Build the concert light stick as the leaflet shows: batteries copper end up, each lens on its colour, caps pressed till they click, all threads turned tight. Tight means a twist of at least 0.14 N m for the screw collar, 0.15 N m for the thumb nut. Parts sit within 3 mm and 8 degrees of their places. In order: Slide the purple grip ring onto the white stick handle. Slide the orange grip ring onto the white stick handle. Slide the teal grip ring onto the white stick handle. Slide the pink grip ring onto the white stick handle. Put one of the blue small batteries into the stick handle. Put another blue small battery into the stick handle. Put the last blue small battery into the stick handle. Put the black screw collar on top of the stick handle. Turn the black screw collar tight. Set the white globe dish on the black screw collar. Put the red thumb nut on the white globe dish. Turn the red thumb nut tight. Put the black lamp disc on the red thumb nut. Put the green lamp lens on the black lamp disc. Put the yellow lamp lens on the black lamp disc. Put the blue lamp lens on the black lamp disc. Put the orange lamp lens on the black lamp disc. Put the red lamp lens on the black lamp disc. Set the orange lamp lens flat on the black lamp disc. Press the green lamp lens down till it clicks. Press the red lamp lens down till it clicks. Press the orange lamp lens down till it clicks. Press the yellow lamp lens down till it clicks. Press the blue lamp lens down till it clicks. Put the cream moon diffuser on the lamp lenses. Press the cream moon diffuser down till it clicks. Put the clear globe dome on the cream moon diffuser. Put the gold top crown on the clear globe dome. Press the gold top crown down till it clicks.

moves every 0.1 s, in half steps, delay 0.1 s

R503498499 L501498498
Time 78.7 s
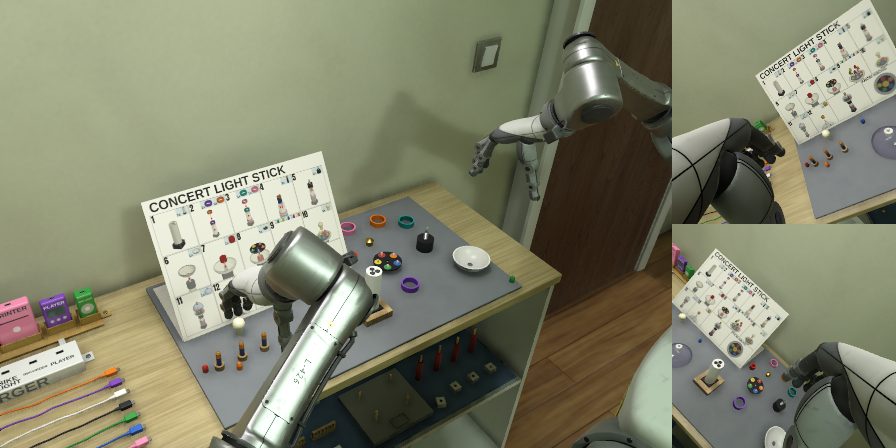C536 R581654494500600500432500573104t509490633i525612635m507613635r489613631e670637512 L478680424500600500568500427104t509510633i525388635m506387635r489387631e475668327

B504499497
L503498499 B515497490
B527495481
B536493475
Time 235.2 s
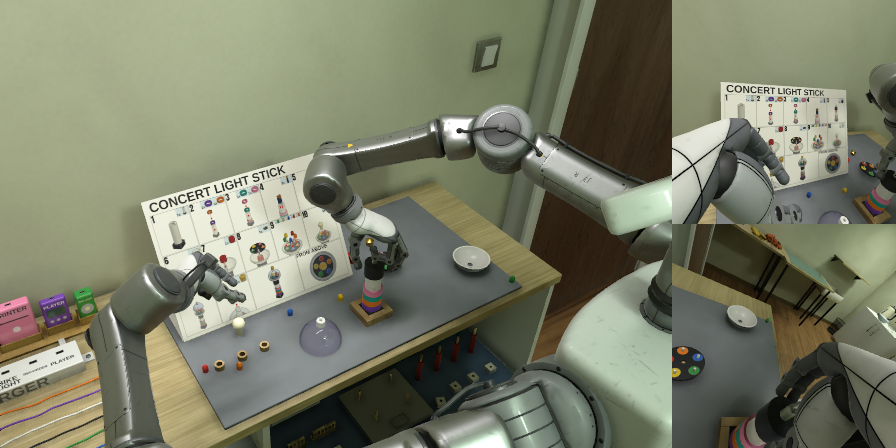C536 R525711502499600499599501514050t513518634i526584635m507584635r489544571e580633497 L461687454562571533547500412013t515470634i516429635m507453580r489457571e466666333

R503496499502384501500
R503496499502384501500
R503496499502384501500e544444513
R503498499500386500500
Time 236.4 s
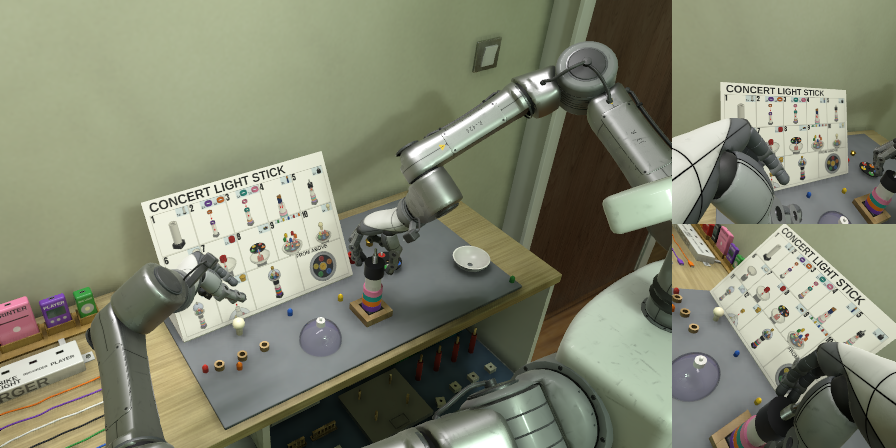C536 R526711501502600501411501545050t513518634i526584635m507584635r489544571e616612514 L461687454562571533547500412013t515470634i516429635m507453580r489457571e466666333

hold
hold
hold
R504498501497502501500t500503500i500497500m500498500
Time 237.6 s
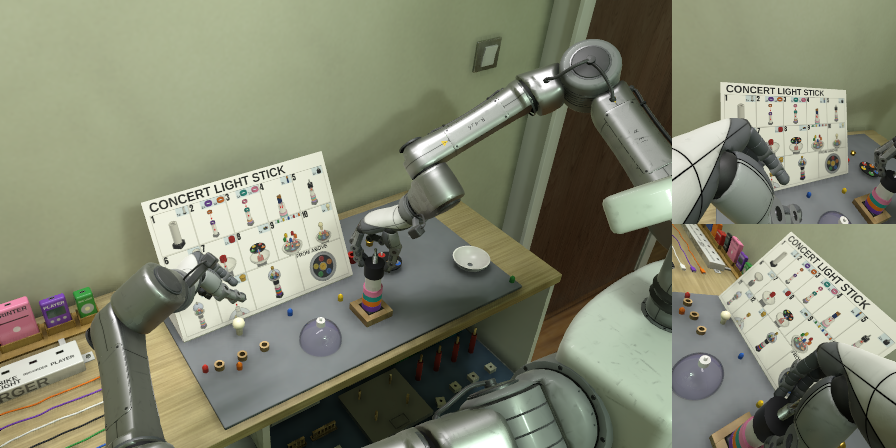C536 R526710502500600499416501554038t514523634i526577635m507577635r489544571e615610513 L461687454562571533547500412013t515470634i516429635m507453580r489457571e466666333

R498498499501606498500t501516497i499493499m500495499r500500497
R502500501501606498500t502518496i499491498m499492498
R503500499501606498500t501517496m499492497r500500497e418522452
R503500499501606498500t501517496i499490498m500491497r500500497
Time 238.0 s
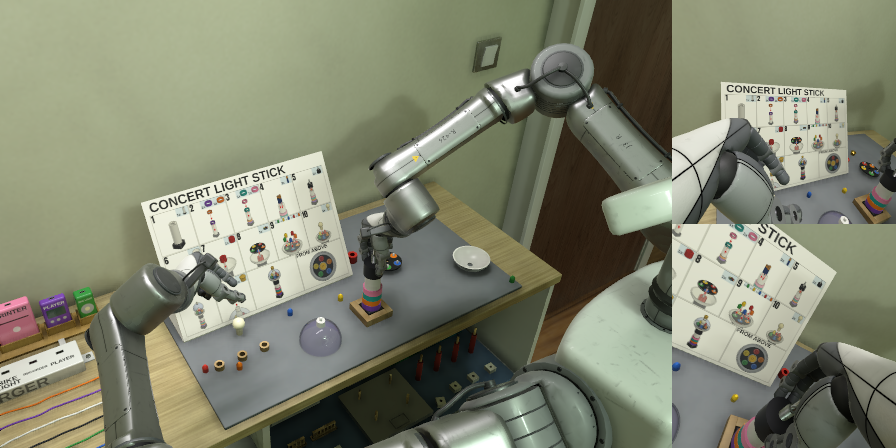C536 R525710502499600498477502597036t514525634i525577635m507577635r489544569e599610503 L461687454562571533547500412013t515470634i516429635m507453580r489457571e466666333

R503498499501606498500t501517496i499491498r500500497
R503498499499606497500t501517496r500500497
R503500499499606497500t501517496r500501497
R504500500499606497500t501518496r500501497
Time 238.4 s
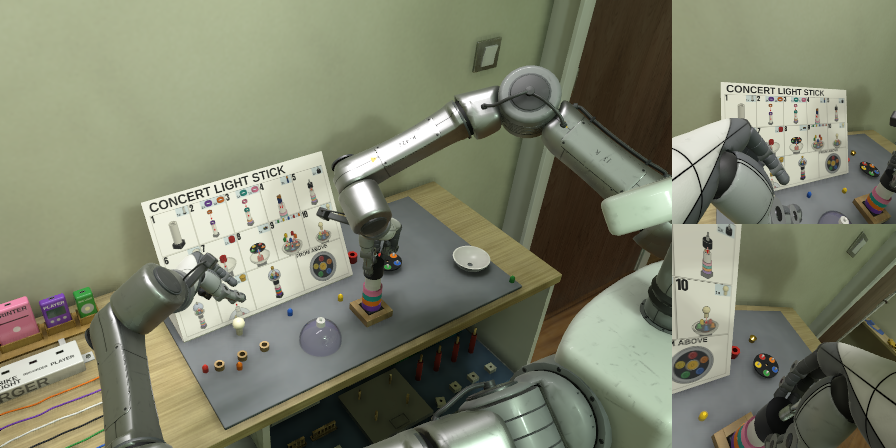C536 R525710502499600499554502584035t514525634i526576635m507577635r489544565e586617496 L461687454562571533547500412013t515470634i516429635m507453580r489457571e466666333

R504498500499604497500t501518496r500501497
R504500500500604500500t501518496r500501498
R504500500500604500500t501518496
R504498500498604499500t501518496r500502499e495556513
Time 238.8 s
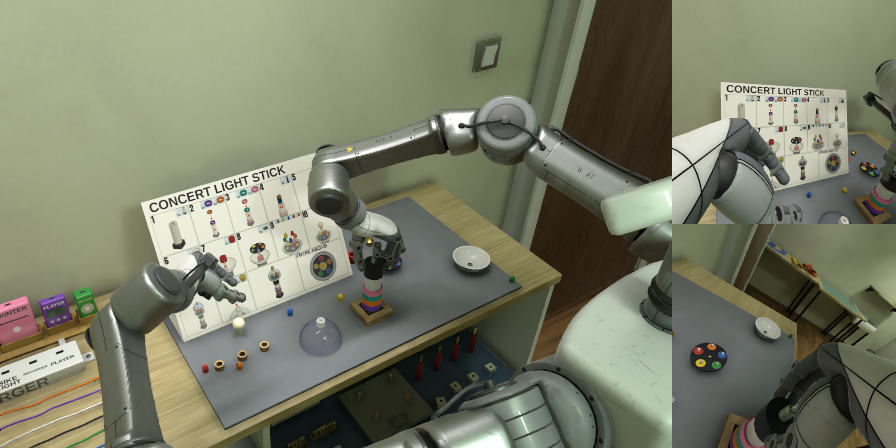C536 R525711502499600499598501521035t514525634i526576635m507577635r489545561e580631496 L461687454562571533547500412013t515470634i516429635m507453580r489457571e466666333

R504500500498604499500t501518496
R504500500500604500500t501518496
R504498500499604502500t501518496
R506500500497604501500t501518496
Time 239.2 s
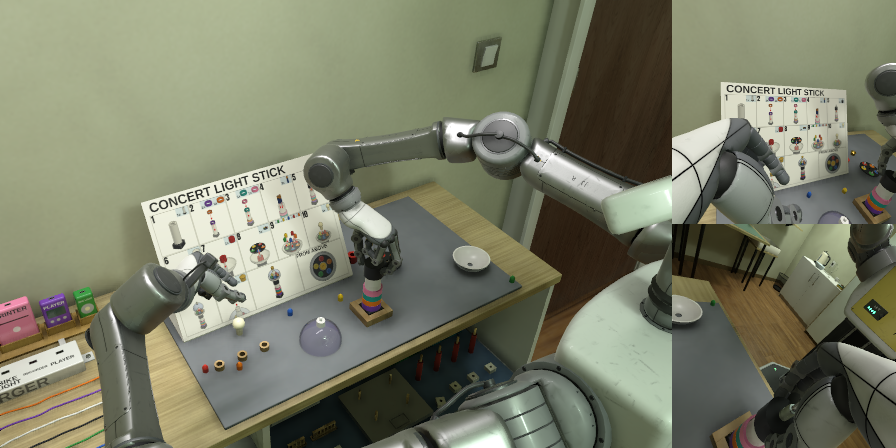C536 R525711502500600500584500445035t514525634i526576635m507577635r489547560e582640502 L461687454562571533547500412013t515470634i516429635m507453580r489457571e466666333

R506500500497604501500t501518496
R504498500499604502500t501517496
R504498500499606502500t501517496
R505500498497606501500t501518496e597478547
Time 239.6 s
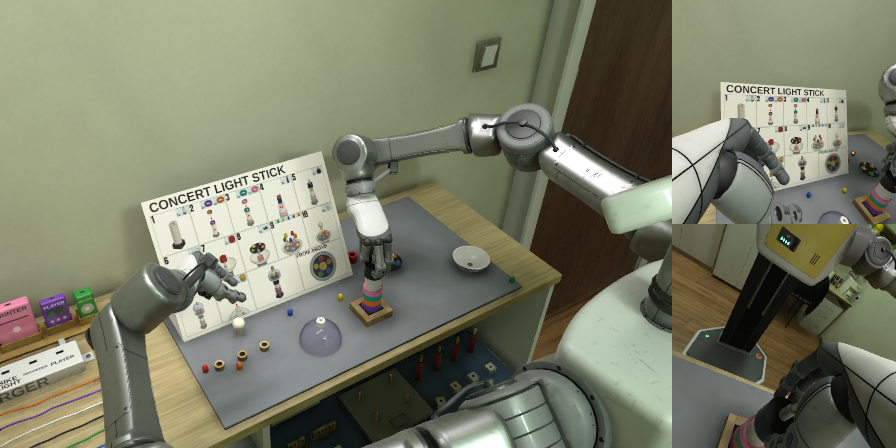C536 R526711502501600500521500402035t514525634i526576635m507577635r489547560e598641514 L461687454562571533547500412013t515470634i516429635m507453580r489457571e466666333

R503498497497606503500t501518496
R503498499499604504500t501517496
R503498499499596502500t501517496
R503498499499562502500t501518496
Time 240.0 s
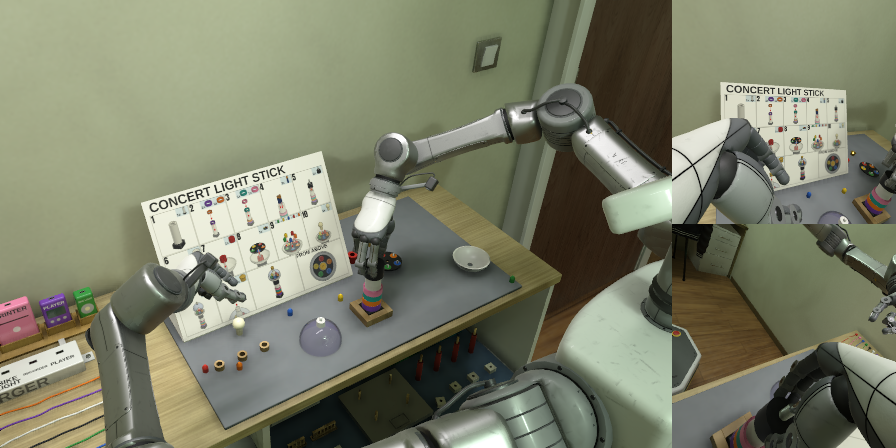C536 R526711502501600499445500417035t514525634i526576635m507577635r489547560e618634523 L461687454562571533547500412013t515470634i516429635m507453580r489457571e466666333

R503498497t501518496
Rt500515497i499492499m499493499
Rt500512498i499494499m500494499
R504498500501500503500t500512498
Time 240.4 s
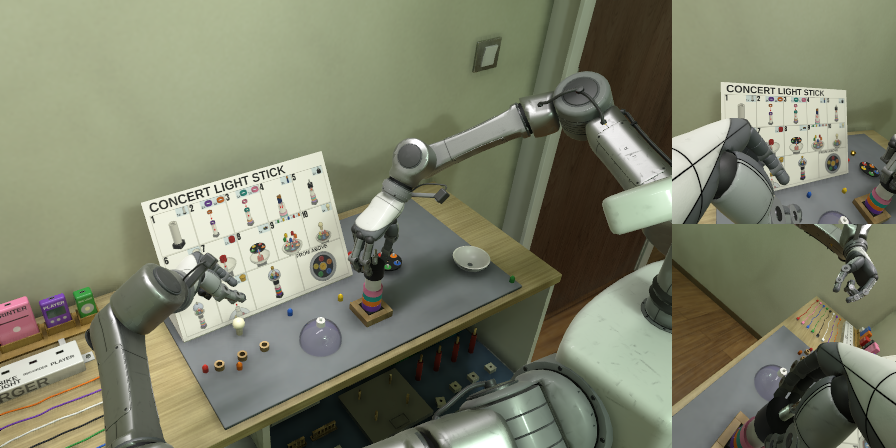C536 R526711502500600499424499435035t514525634i526576635m507577635r489547560e623629523 L461687454562571533547500412013t515470634i516429635m507453580r489457571e466666333

Rt500512497
R503498499t500507499i500496499m500497499
R503498499500498500500t500501500i500499500m500499500
R503498499500496500500t500499500i500501500m500501500
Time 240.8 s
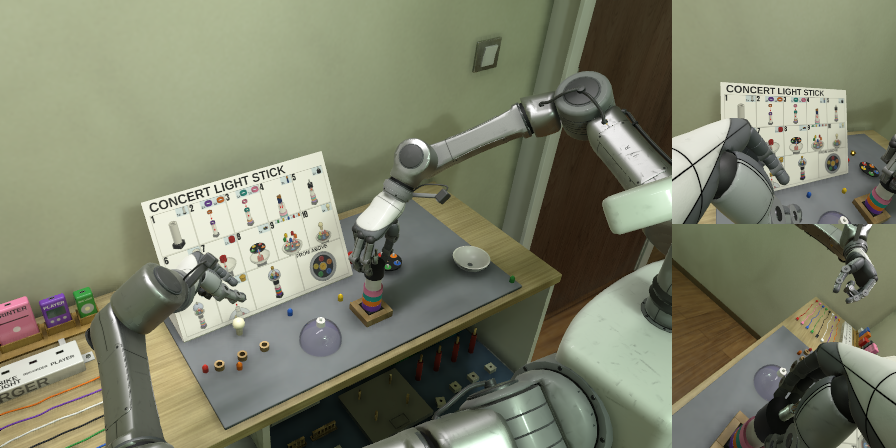C536 R526711502500600499424499435036t514524634i526576635m507577635r489547560e623629524 L461687454562571533547500412013t515470634i516429635m507453580r489457571e466666333

R503498499500496500500
R503498499500496500500i500501500m500501500
Rt500499500i500501500m500501500
R502500501500476500500t499496500i500505500m500505500
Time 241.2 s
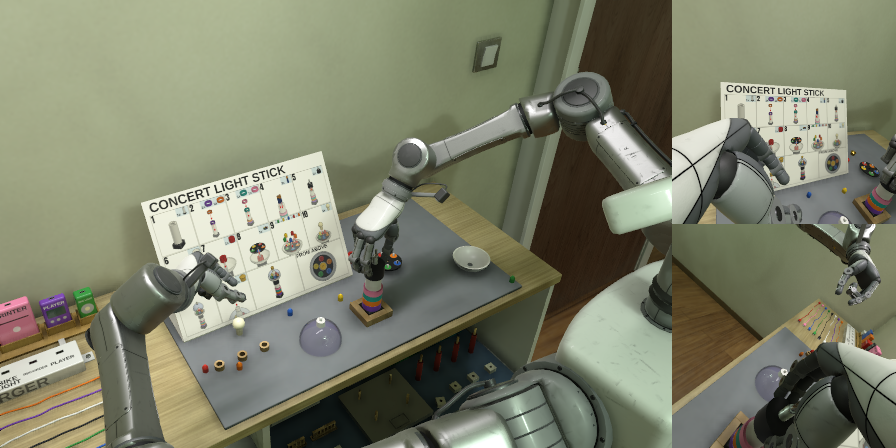C536 R526711502500600499426499433039t514523634i526578636m507578636r489547560e623630524 L461687454562571533547500412013t515470634i516429635m507453580r489457571e466666333

R502500501502432501500t499493500i500506500m500506500r500498505
R502500501501398503500t499496500r500497507
R502500501499384502500m500501500r500497507
R502498501500382500500r500499505e383536449
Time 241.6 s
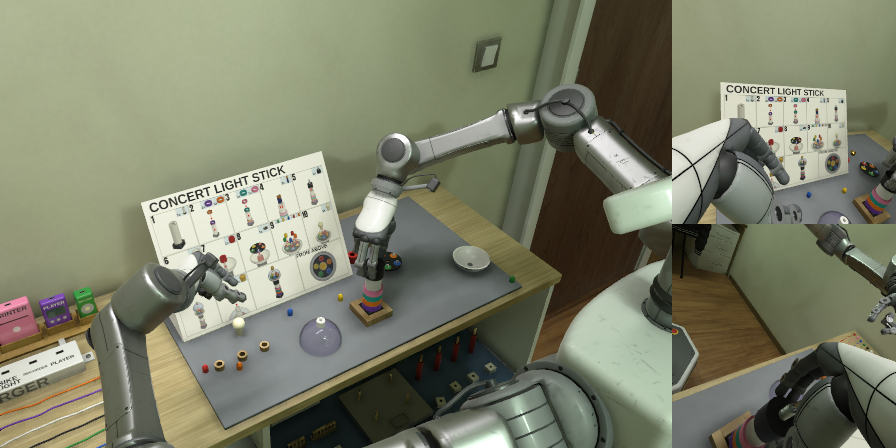C536 R526711502499600500462499407050t513517634i526583636m507584636r489545565e614637522 L461687454562571533547500412013t515470634i516429635m507453580r489457571e466666333

R503496499503384499500t500501500r500500504
R503496497503384499500r500500503
R503498497503384499500
R503498499503384499500
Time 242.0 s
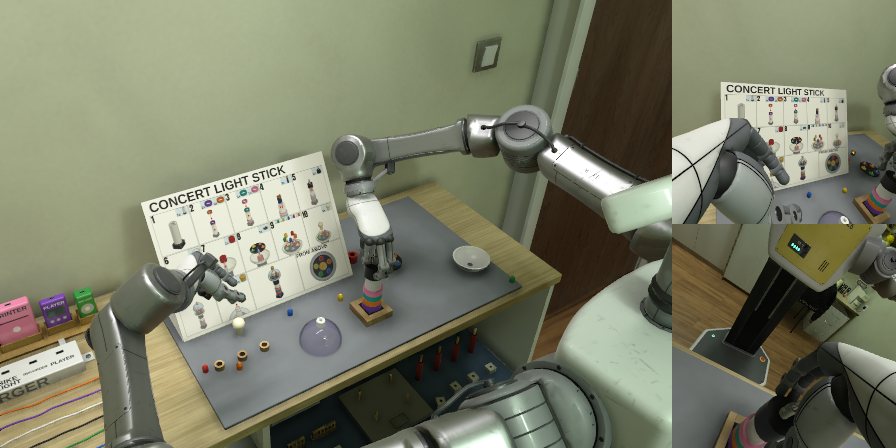C536 R526711502498600498547499412050t513518634i526584636m507584636r489544571e592642511 L461687454562571533547500412013t515470634i516429635m507453580r489457571e466665333

R503496499504384500500
R503498499504386500500e455460445
R503496499504384500500
R503496499504384500500
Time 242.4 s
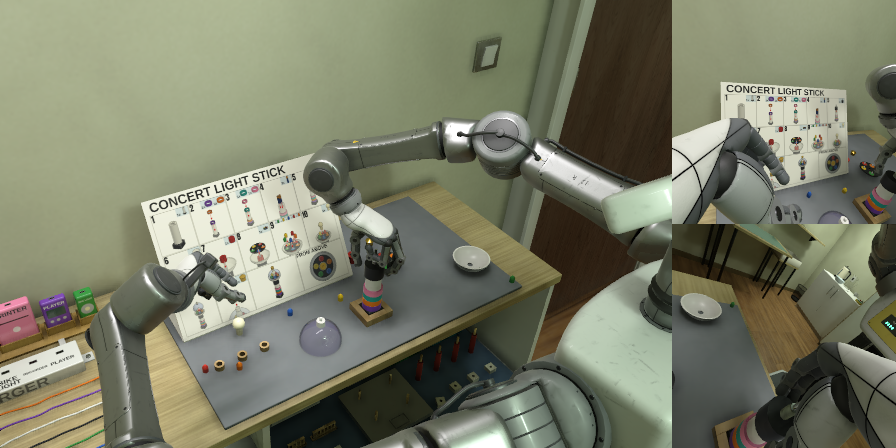C536 R525711502499600498598501478050t513518634i526584636m507584636r489544571e580637499 L461687454562571533547500412013t515470634i516429635m507453580r489457571e466666333

R504496501502384501500
R504496501502384501500
R503496499502384501500
R503496499502384501500
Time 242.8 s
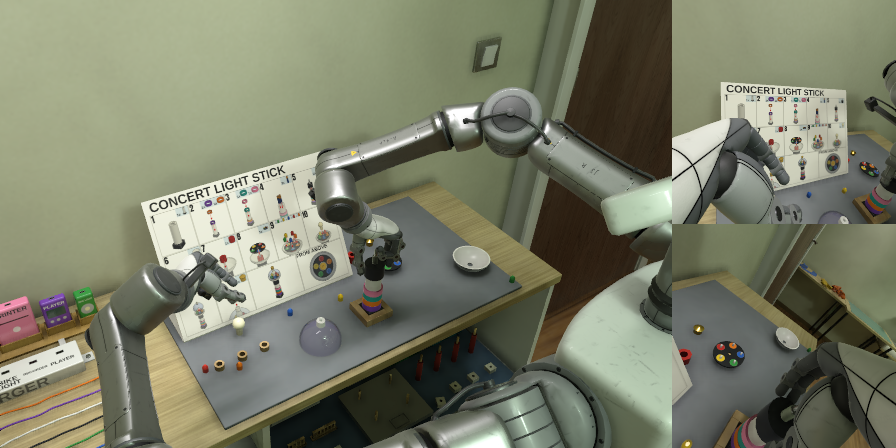C536 R525711502500600498579501561050t513518634i526584636m507584636r489544571e582624496 L461687454562571533547500412013t515470634i516429635m507453580r489457571e466666333

R503496497501384503500e547446517
R503496497501386503500
R505498498501386503500
R504498500501386503500
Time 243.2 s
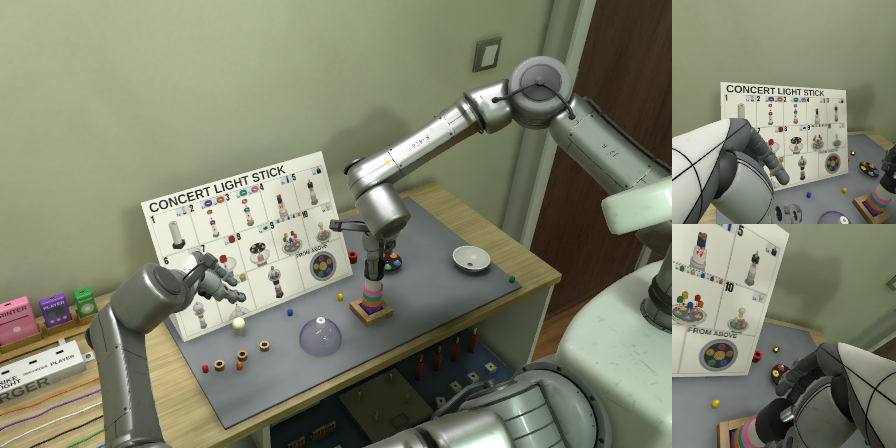C536 R525711502500600499504501600050t513518634i526584636m507584636r489544571e593611500 L461687454562571533547500412013t515470634i516429635m507453580r489457571e466666333

R504498500499386502500e585494551
R504498500499392502500
R504498500499402504500
R504498500497412503500e561518537
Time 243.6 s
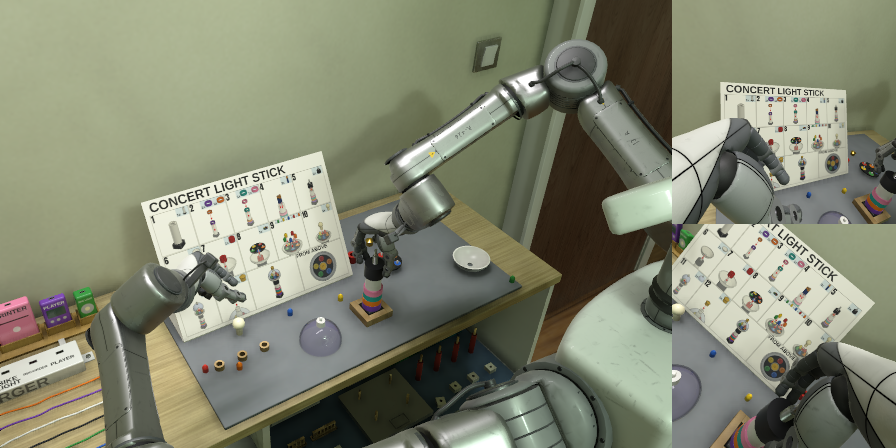C536 R525711502501600500427501569050t513518634i526584636m507584636r489544571e610609510 L461687454562571533547500412013t515470634i516429635m507453580r489457571e466666333

R504498501499440504500
R501496503499476504500
hold
hold
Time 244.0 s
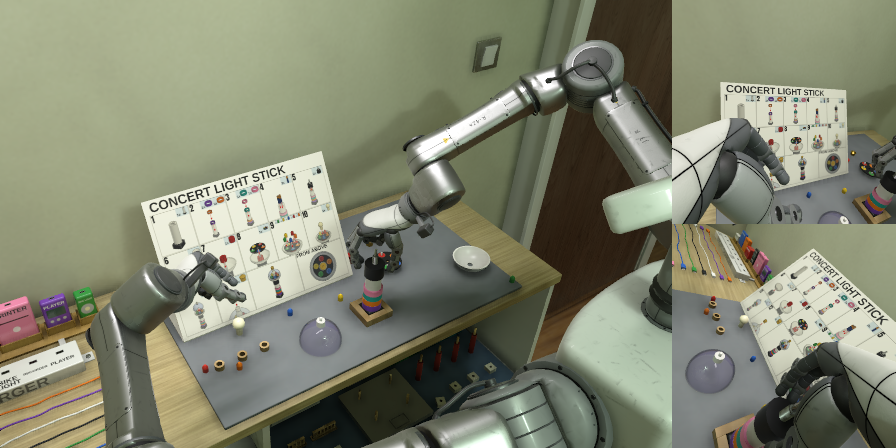C536 R526711502500600500405500530050t513518634i526584636m507584636r489544571e619611515 L461687454562571533547500412013t515470634i516429635m507453580r489457571e466666333

R504500500t500501500i500499500m500499500
Rt501505500i500495500m500495500
Ri500494500m500494500
R503498499500502500500t501505500i500494500m500494500
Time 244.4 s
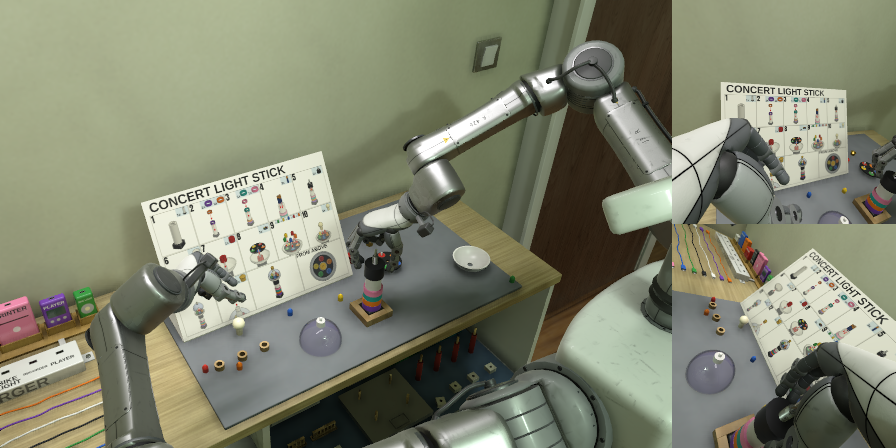C536 R526711502500600499405500531046t513519634i526582636m507582636r489544571e619612516 L461687454562571533547500412013t515470634i516429635m507453580r489457571e466666333

R503498499500514500500t501505500i500494500m500494500
R503500499500532500500t500500499i500494500m500494500
R503500499501564498500t500504499i499498499m500497499e447478466
R503500499501592498500t501513498i499495499m499495498r500500498
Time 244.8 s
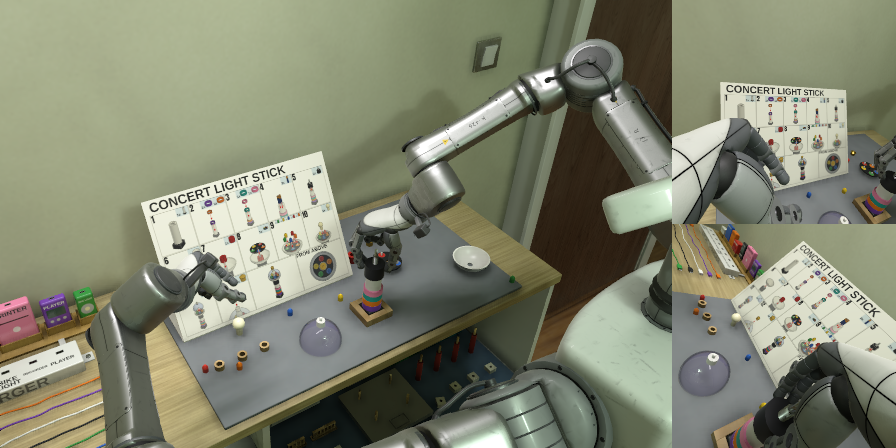C536 R526711502499600499409500541037t514522635i526576636m507576636r489544571e617610514 L461687454562571533547500412013t515470634i516429635m507453580r489457571e466666333

R501498498501606498500t502521496i498493498m499493497r500500497e412490445
R501498498501608498500t502522495i499491498m499491497r500500497
R502498501503608499500t502522494i499488497m500489496r500500497
R502498501503608499500t502521494r500500497
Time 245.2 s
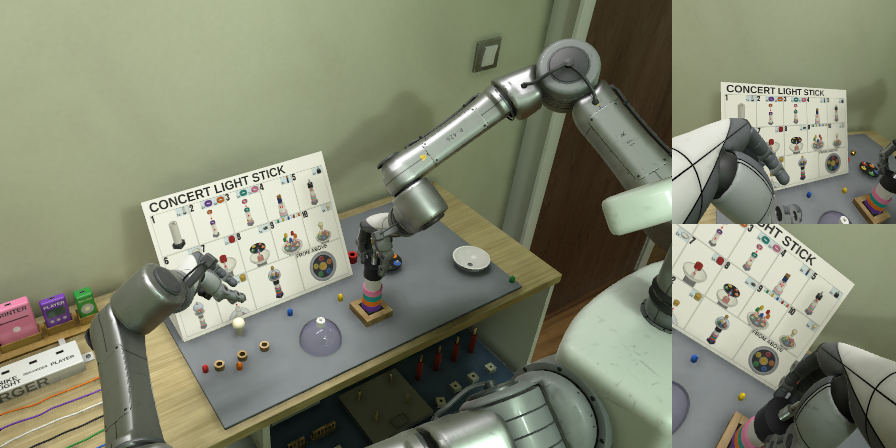C536 R525711502499600498461502592035t514524634i526576636m506575636r489544569e601607504 L461687454562571533547500412013t515470634i516429635m507453580r489457571e466666333

R503500499501610498500t501521494r500500497
R503500499499608497500t501521495r500500497
R503498499499592497500t502521495r500501497e449542476
R502500501501576498500t501521495i497488497m500493498r500501497
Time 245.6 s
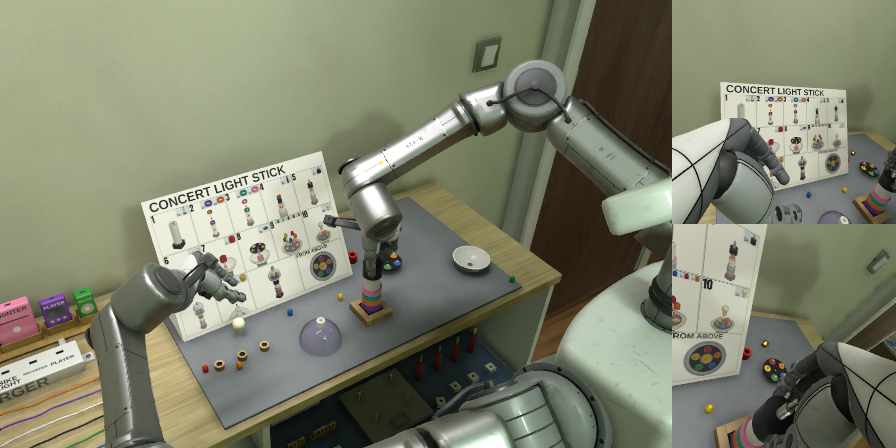C536 R526711502499600499538501592033t514525634i527575635m507573635r489544565e587614496 L461687454562571533547500412013t515470634i516429635m507453580r489457571e466666333

R502500501501568498500t501520495i497487497m500497500
R502502501500562500500t501519496i497486497m500501501r500501498
R500502504500540500500t501517496i498488497m500498499
Rt500516496r500501499
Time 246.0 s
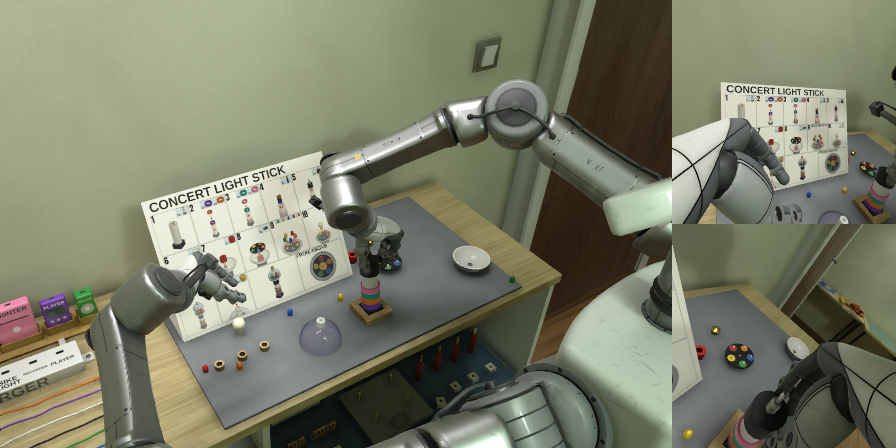C536 R526711501500600500579501561026t515529634i526575635m507567634r489545562e581621494 L461687453562571533547500412013t515470634i516429635m507453580r489457571e466666333

Rt500515496i498489497r500501499
Rt500515496
Rt500515496
Rt500515496
Rt500515496
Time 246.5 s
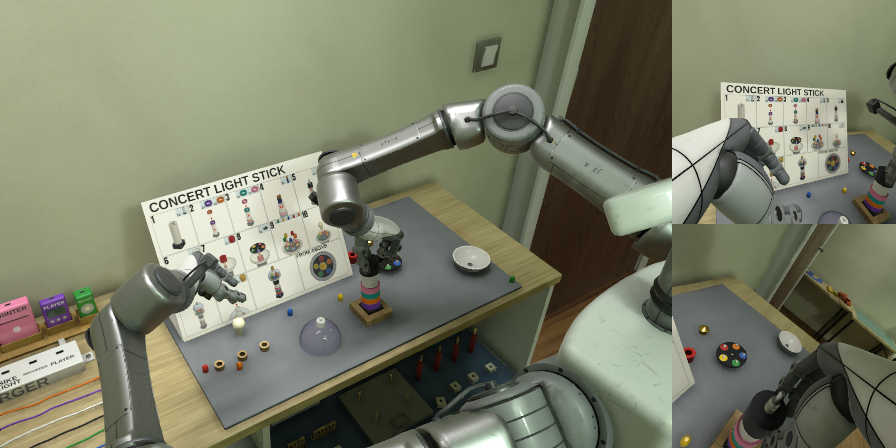C536 R526711501500600499582501557024t515529634i526574635m507565632r489546560e581623494 L461687453562571533547500412013t515470634i516429635m507453580r489457571e466666333

Rt500515496
R502500501500500500500t500515496
Rt500515496
Rt499514496
Rt499514496
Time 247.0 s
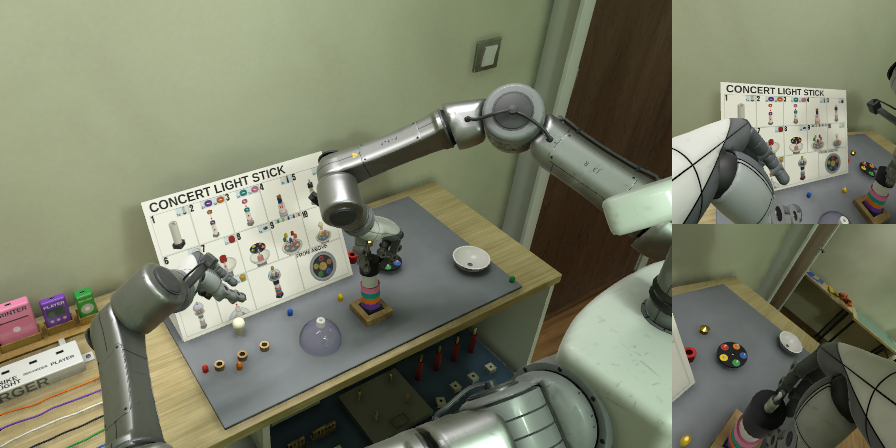C536 R526711501500600499582501557024t515530633i526575635m507565632r489546560e581622494 L461687454562571533547500412013t515470634i516429635m507453580r489457571e466666333

R503498499500500500500t499514496
Rt499514496
Rt499514496i498488497
Rt499516496i498486497m500498500
R503498499500500500500t499516496
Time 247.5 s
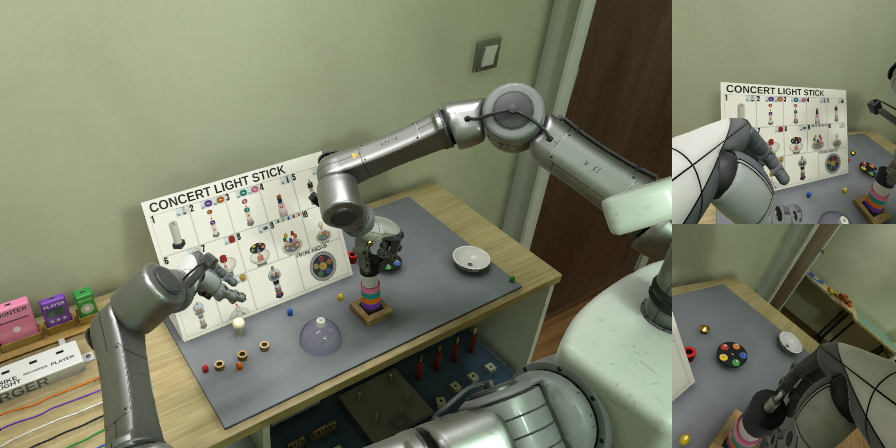C536 R526711501500600499582500558023t515530633i526575635m507565632r489546560e581622494 L461687454562571533547500412013t515470634i516429635m507453580r489457571e466666333

Rt499516496
Rt499515496i498485496
Rt499515496
Rt499515496
Rt499508498i498492498
Rt500501500i500499500
Rt500499500i500501500m500501500
hold
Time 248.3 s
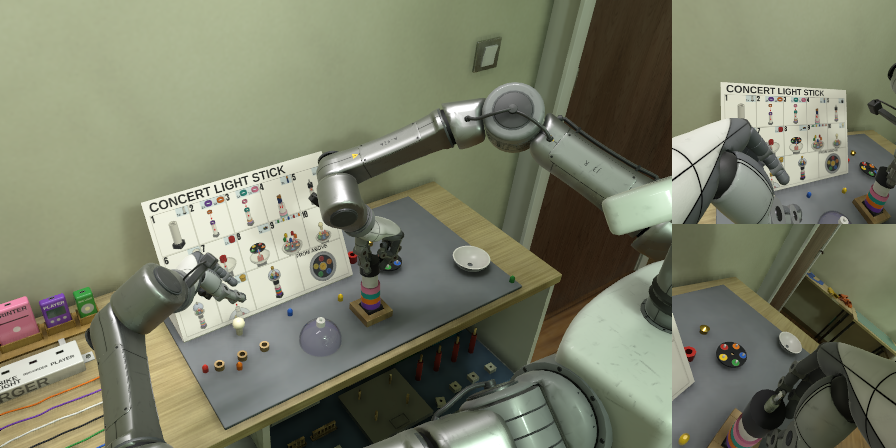C536 R526710501500600499581500558025t515529634i527576636m507563632r489546560e581622494 L461687454562571533547500412013t515470634i516429635m507453580r489457571e466666333

Ri500501500m500502500
Rt500499500i500501500m500502500
Rt499496500i500505500m500505501
Rt499492500i499507500m500513502r500498505
Rt498490500m500514503
Rt499494500i499501500m500511502r500499507
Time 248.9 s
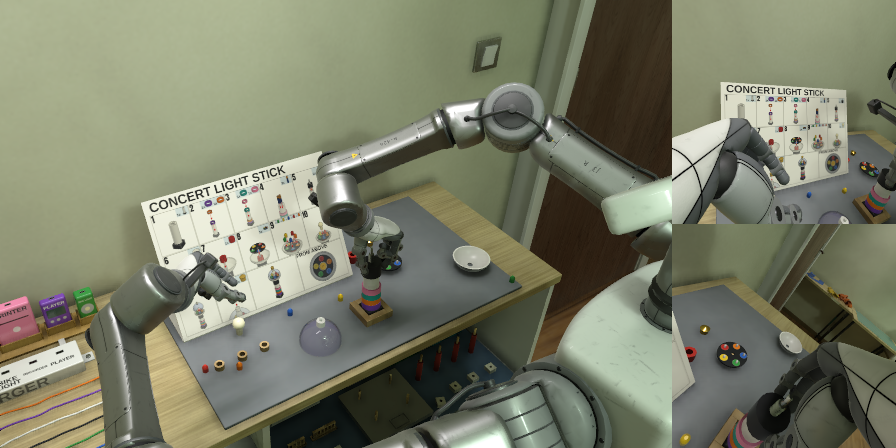C536 R526711501500600499582500558040t514522634i526583636m507574634r489545563e581622494 L461687454562571533547500412013t515470634i516429635m507453580r489457571e466666333

Rt500499500m500506501r500499506
Rt500501500r500499505
Rr500499503
hold
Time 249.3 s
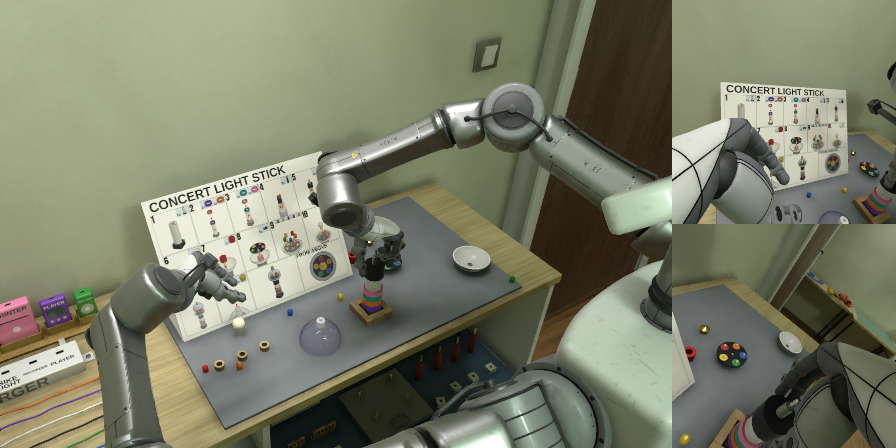C536 R526711501500600499582500558047t513519634i526583636m507582635r489543570e581622494 L461687454562571533547500412013t515470634i516429635m507453580r489457571e466666333

Rr500500501
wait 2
R505500504t500503500i500495499m500497500
R504500506t501505500i500493499m500495500
R504500506i500494500m500495500
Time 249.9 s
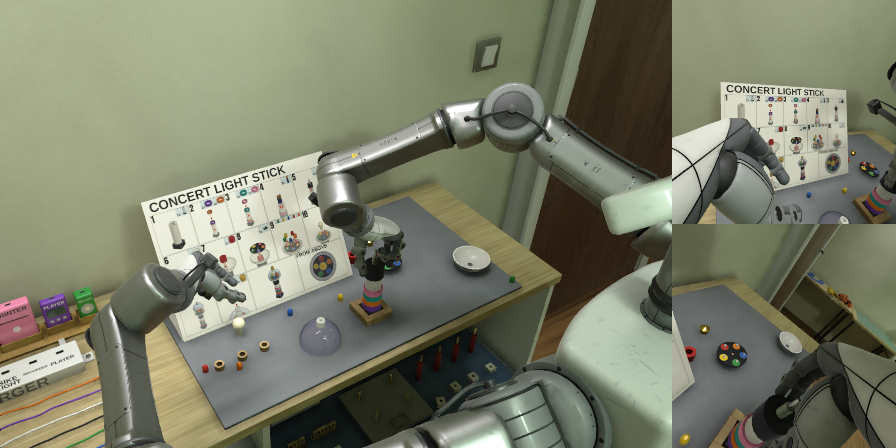C536 R526711501500600499582500558046t513520634i526581636m507582635r489543571e581622494 L461687454562571533547500412013t515470634i516429635m507453580r489457571e466666333

Rt501504500i500496500m500495500
Rt500499500i500501500m500495500
R503498499500502500500t500503500i500498500m500499500
R503498499500510500500t501512498i499494499m500496498r500500498
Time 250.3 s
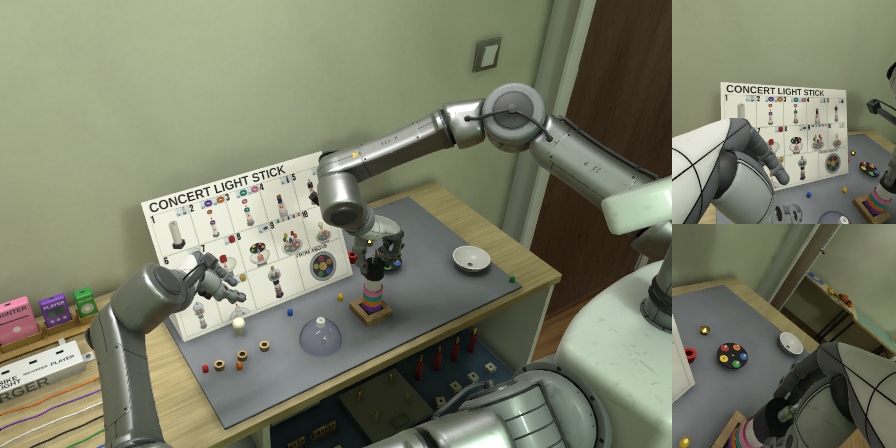C536 R526711502500600499582500558038t514522634i526576635m507576636r489543571e581622494 L461687454562571533547500412013t515470634i516429635m507453580r489457571e466666333

R503500499500518500500t501516497i499492499m500495498r500500497
R503500499500536500500t501514497m500494498r500500497
R504498500500556500500t501516497i499492498m500492498r500500497
R504500501500564500500t501517497i498491498m499491498r500500497
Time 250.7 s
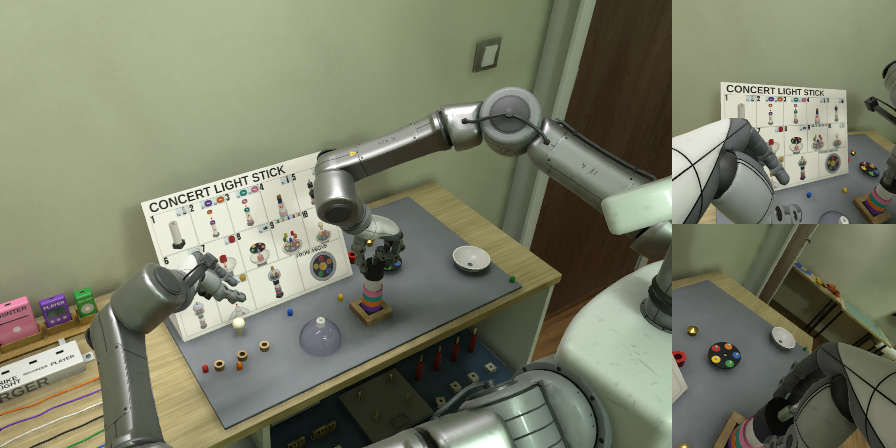C536 R526711502500600499589500545036t514524634i526575636m507576635r489543569e580625494 L461687454562571533547500412013t515470634i516429635m507453580r489457571e466666333

R504500500500560500500t501519496i498491498m499490497r500500497
R505500498499538502500t502520495m499488496r500500497
R503500497499514502500t501519495r500501497
Rt501519495i499495499r500501497
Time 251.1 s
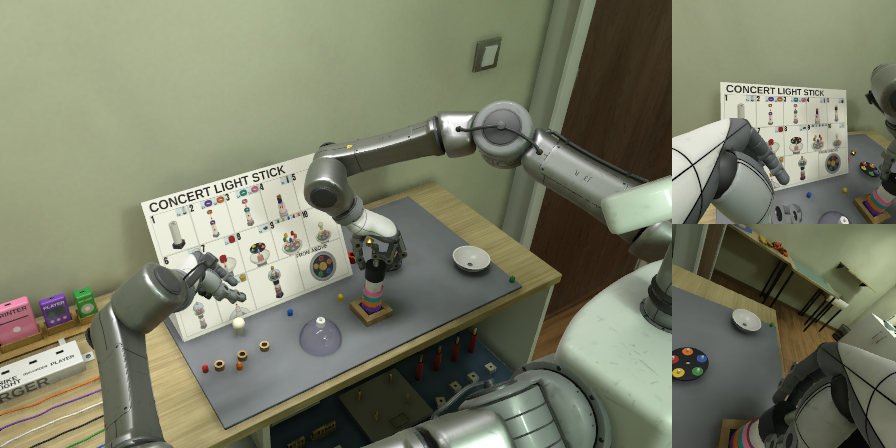C536 R526711502500600499600500507033t514525634i526571635m507577635r489543565e579632496 L461687454562571533547500412013t515470634i516429635m507453580r489457571e466666333

Rt501519495
Rt501519495r500501498
Rt501519495
Rt501519496r500502499
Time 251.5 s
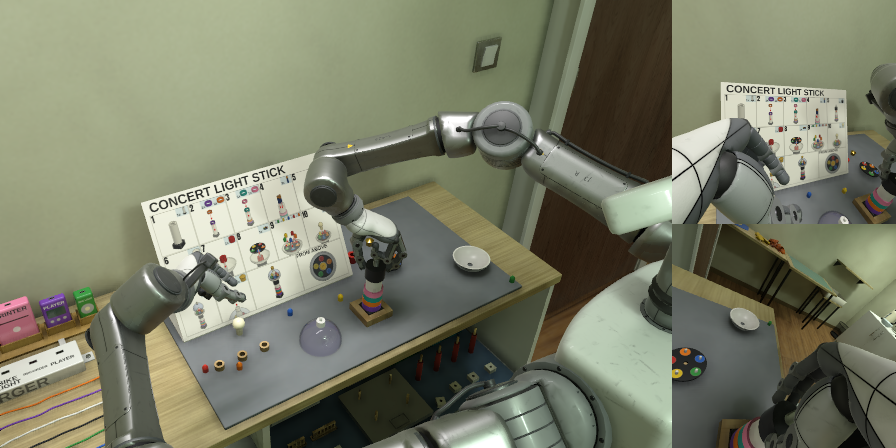C536 R526711502500600499600500506033t514525634i526571635m507577635r489545562e579632496 L461687454562571533547500412013t515470634i516429635m507453580r489457571e466666333

Rt501519496
Rt501519495
Rt501515496i499496499m500490497
Rt500506499i500499500m500496499
Rt500499500i500501500m499500500
Rm500501500
Ri500501500
Rt500499500i500501500m500501500
